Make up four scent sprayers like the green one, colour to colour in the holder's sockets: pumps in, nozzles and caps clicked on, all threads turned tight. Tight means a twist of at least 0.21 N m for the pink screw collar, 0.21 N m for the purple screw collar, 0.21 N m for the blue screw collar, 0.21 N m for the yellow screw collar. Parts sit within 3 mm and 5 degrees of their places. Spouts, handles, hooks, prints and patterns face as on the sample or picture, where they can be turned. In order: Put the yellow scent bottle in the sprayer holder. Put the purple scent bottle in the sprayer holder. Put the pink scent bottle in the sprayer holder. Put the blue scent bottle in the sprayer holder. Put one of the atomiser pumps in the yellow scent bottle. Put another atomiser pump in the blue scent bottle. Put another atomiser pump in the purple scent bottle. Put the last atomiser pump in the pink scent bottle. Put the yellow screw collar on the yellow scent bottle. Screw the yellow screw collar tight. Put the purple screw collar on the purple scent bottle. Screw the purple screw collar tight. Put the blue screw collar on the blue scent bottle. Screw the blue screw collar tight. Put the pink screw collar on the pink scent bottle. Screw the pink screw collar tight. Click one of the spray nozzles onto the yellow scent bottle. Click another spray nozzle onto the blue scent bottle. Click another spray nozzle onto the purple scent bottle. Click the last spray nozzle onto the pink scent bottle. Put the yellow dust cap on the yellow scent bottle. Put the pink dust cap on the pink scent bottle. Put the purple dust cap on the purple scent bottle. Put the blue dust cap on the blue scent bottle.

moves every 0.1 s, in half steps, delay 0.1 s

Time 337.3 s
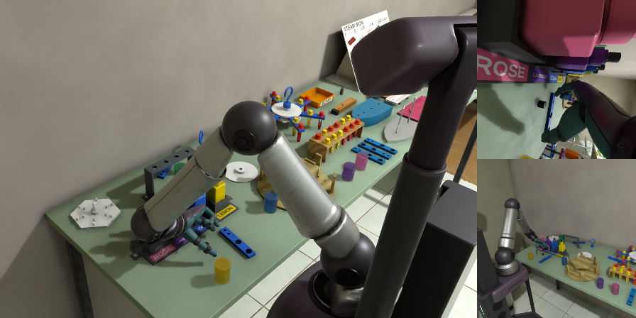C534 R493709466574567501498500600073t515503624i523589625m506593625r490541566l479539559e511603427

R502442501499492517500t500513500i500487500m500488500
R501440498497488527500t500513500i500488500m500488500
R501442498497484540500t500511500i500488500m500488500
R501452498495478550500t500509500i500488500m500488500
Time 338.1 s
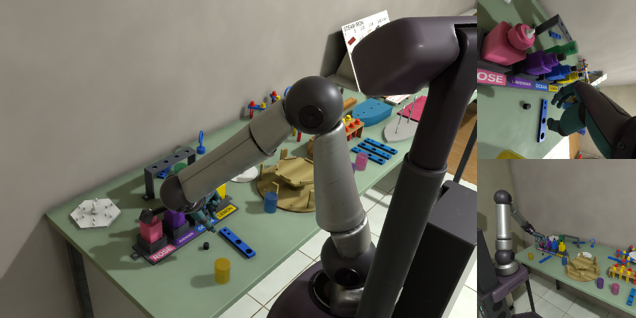C534 R491697467539592508479501598026t515526624i524567625m506568625r490541566l479539559e544586420

R500510500483476556500t500503499i500498499m500496499r500500499
R500526500485480546500t500499500i500499500m500499500r500499500
R500540500487484536500t500501500
R501550498490488524500
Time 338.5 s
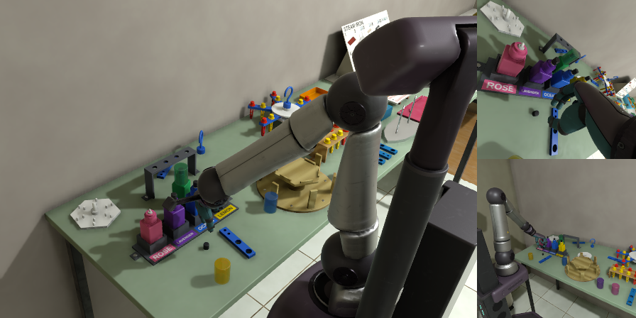C534 R490700467507600503465500594022t515527624i524565625m506565625r490540566l479539559e554584418

R503552499493492517500t500501500
R503548499r500501500
R503540499
R503530499
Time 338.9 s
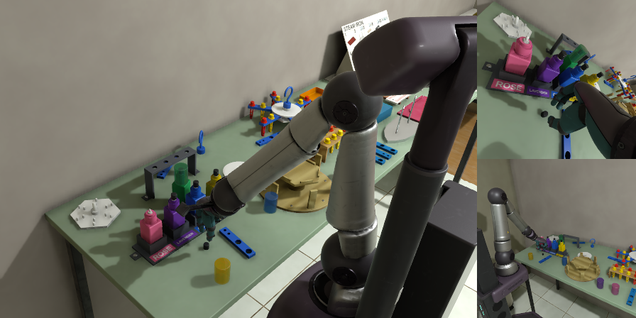C534 R489708466500600500462501592021t515528624i524565625m506565625r490540566l479539559e549585420

R503522499
hold
hold
hold
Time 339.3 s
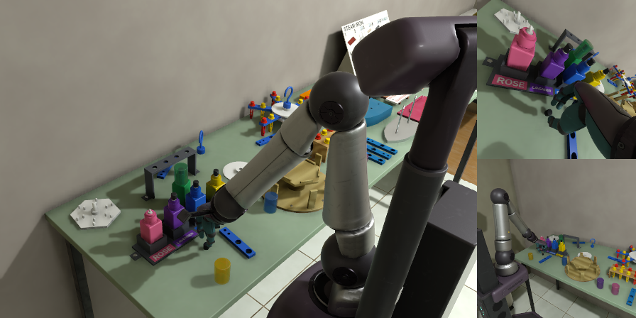C534 R489711466500600500462501592021t515528624i524565625m506565625r490540566l479539559e546585421

hold
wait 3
R501488503500506500500
R501478503500516500500
R501470503500536500500
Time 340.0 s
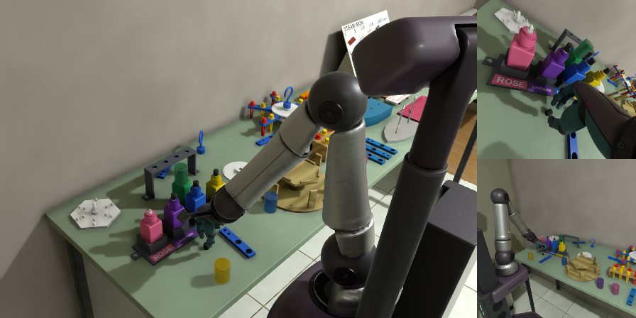C534 R489711466500600500463500593021t515528624i524565625m506565625r490540566l479539559e546585420

R502470501500558500500
R501474498500582500500
R502482496500600500500
R502488496500612500500
